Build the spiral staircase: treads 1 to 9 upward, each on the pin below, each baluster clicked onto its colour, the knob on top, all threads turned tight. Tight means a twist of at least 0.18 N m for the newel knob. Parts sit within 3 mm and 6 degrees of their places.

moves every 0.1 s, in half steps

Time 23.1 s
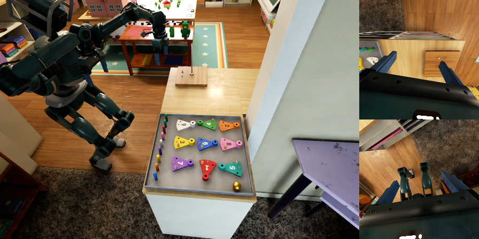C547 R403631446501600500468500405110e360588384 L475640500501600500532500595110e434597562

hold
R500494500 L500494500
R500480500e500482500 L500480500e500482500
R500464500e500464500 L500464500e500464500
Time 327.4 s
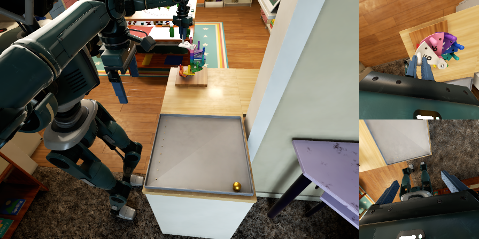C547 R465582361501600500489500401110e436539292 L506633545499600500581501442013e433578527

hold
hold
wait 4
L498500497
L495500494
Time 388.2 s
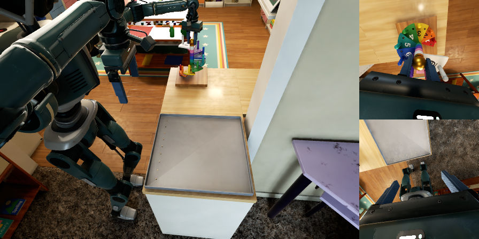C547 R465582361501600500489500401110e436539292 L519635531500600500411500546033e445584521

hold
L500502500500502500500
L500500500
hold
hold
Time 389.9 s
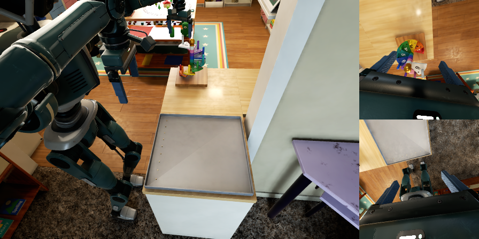C547 R465582361501600500489500401110e436539292 L501613513501600501412500547110e430579528

hold
L496500498
hold
hold
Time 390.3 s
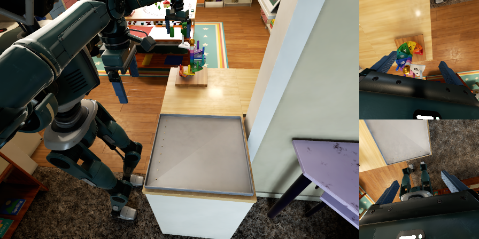C547 R465582361501600500489500401110e436539292 L500613512500600500412500547110e429579529

hold
hold
hold
hold
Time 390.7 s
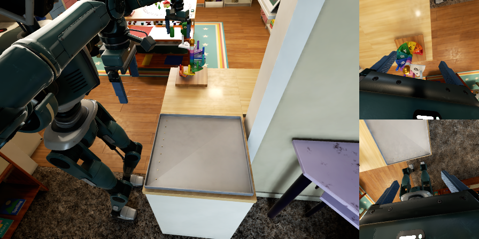C547 R465582361501600500489500401110e436539292 L500613512500600500412500547110e429579528

hold
hold
hold
hold
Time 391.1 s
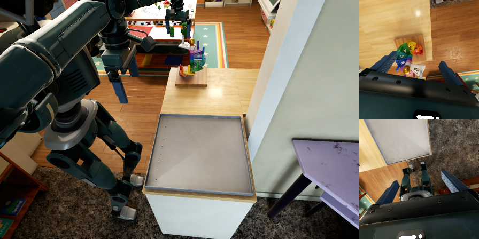C547 R465582361501600500489500401110e436539292 L500613512500600500412500547110e429579528

done
